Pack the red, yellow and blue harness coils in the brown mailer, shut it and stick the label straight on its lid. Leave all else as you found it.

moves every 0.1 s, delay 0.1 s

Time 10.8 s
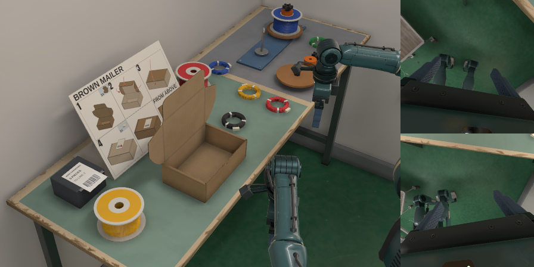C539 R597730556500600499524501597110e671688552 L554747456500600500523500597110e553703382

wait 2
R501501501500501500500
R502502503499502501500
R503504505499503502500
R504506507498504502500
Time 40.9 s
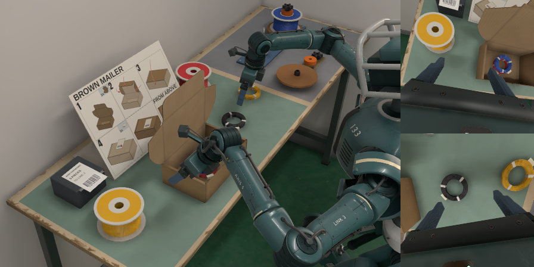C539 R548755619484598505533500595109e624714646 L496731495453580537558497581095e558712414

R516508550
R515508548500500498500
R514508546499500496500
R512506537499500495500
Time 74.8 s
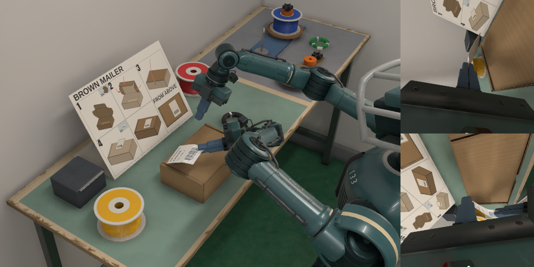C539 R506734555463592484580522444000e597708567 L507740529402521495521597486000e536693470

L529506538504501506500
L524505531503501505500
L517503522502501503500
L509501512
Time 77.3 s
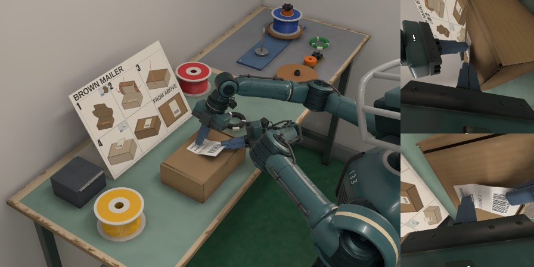C539 R506757552463592484580522445000e600722572 L523753547402520497520594472000e551707488

hold
hold
L500499500
R499502500
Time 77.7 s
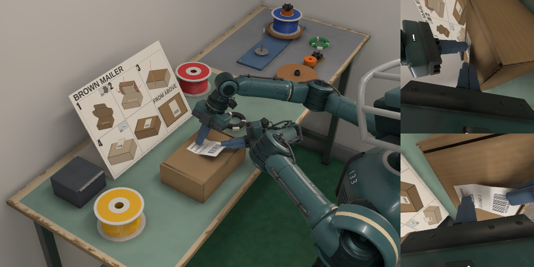C539 R506757552463592484580522445000e600722572 L523753547402520498520594472000e551707487

R498504500
R498506499
R497506499
hold
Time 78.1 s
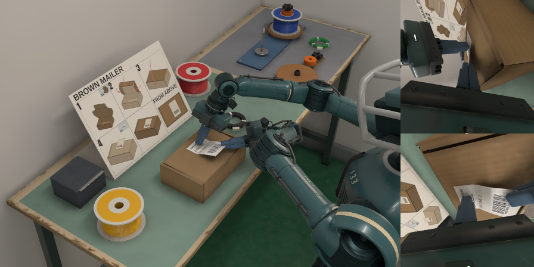C539 R506757552463592484580522445000e599722571 L523753547402520497520594472000e551707487

hold
hold
L501499500500500500513
L501497500
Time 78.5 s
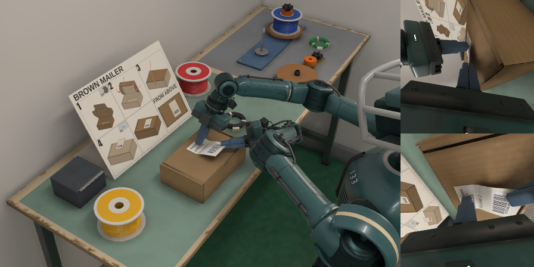C539 R506757552463592484580522445000e599722571 L523753547402520497520594472000e551707487

hold
L502499499
L509499495
L515498490
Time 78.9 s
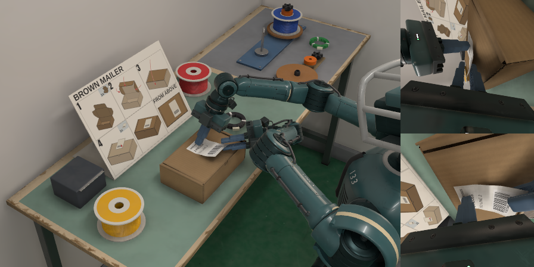C539 R506757552463592484580522445000e599722571 L524752546402520497520594472013e551706487

L517496486500500499500
R499504499 L515495483501502498500
R500498499 L511494477503506496500e486480484
R502491497 L506492471505509494527e483467475
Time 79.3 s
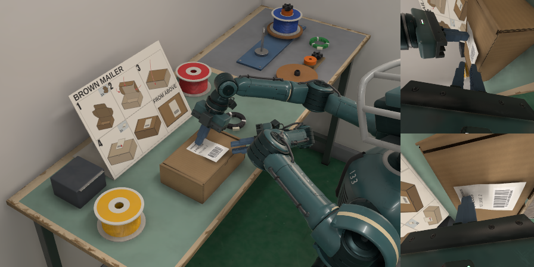C539 R506757552463592484580522445000e599722571 L531750540402522501521594473013e549703485

R513490490 L501490467506511493500e480462467
R523495485 L496490465506513492500e474467458
R519504487 L489492465505513491500e468475449
R509509493 L484493466505513491500e467482442
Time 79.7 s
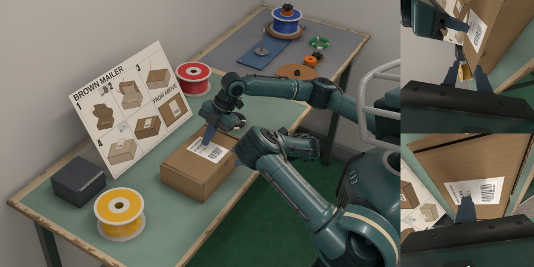C539 R512754548463591484580523445000e603722575 L531746525407532521527593477039e540689471

R503511497 L482493466506512491500e470486436
R501510500 L483493467506512492500e476490433
R500506500 L487494473505510494500
L490497480503507495500
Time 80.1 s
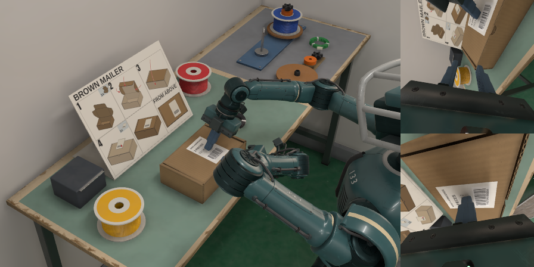C539 R513757547463591484580523445000e605724576 L524743511418540541534592479040e527683444

R501498500 L495499491501503497500
R504491498 L498500497500501499500
R514490491
R523495484
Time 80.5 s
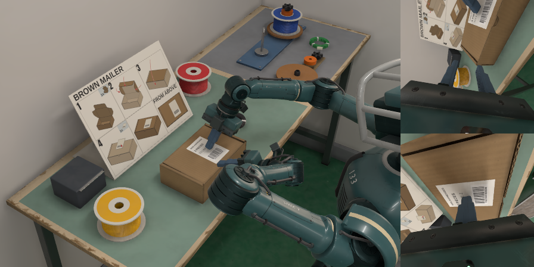C539 R515755546463592484580522445000e605723576 L522742507422542545537591479040e524683431

R519504487
R510509493
R503511497
R501510499
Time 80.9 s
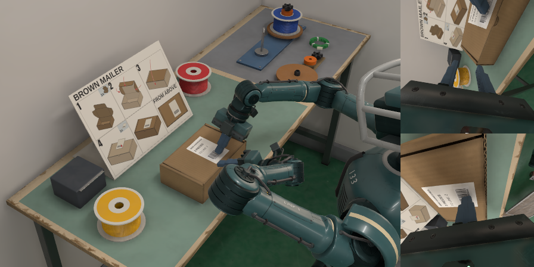C539 R522757541463592484580523445000e609725580 L522742507421542545537591479040e524683431

hold
R500504501
R500494500
R500482500500500499540
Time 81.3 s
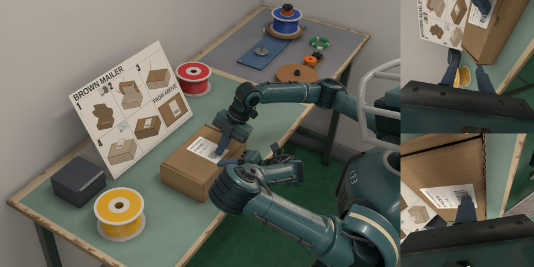C539 R522758541463591483580523445000e609726580 L522742507421542545537591479040e524683431

R499466501e495480498
R498457501e495473496 L500499500
R497454502e492474493
R496458502e491478491
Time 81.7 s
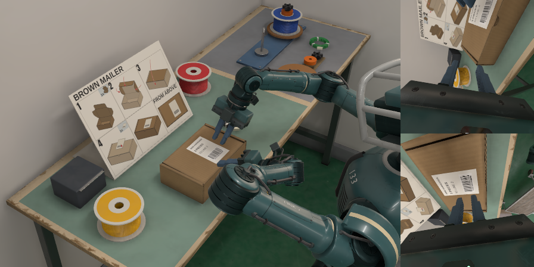C539 R521742541463592483580522445023e608718579 L522742507421542545537591479040e524682431

R496467502e493481492
R497477501
R498488501
R499496501
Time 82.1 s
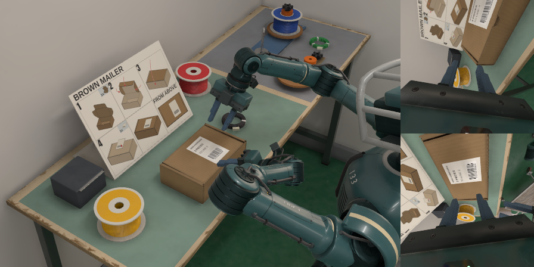C539 R520729542464592484580522445040e605710575 L522742507421542545537591479040e524683431

hold
hold
hold
hold
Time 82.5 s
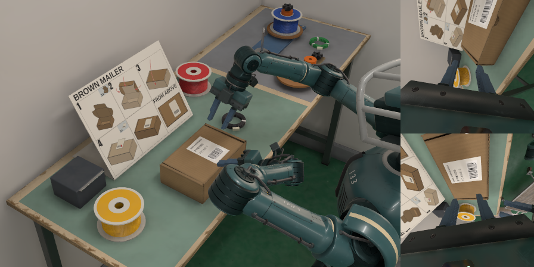C539 R520729542463592484580522445040e604709575 L522742507421542545537591479040e524683431

hold
hold
hold
hold
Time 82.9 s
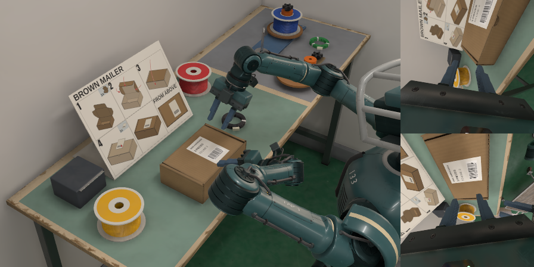C539 R520729542463592484580522445040e604709575 L522742507421542545537591479040e524683431

done
